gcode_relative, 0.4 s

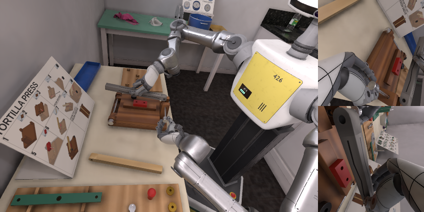R 584 -263 156, 70 -30 -64, 39 92 0, 19, tips 16 33 133, 25 69 135, 7 69 134, -11 44 63. L 473 -84 106, -32 -94 -9, -63 14 77, 17, tips 16 -35 134, 26 -68 135, 7 -68 135, -12 -47 60. Base. Camera 751 352 663, -34 -65 -68, -93 33 15

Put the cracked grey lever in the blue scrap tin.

T1 G91 G1 X39.2 Y-68.5 Z12.3 A0.5 B-0.1 C-16.2 S4.5
T1 M100 (thumb) -1.0 1.1 0.0
T1 M100 (ring) 0.0 2.4 -2.6
T2 G91 G1 X0.0 Y0.0 Z0.0 A0.0 B0.0 C0.0 S1.8
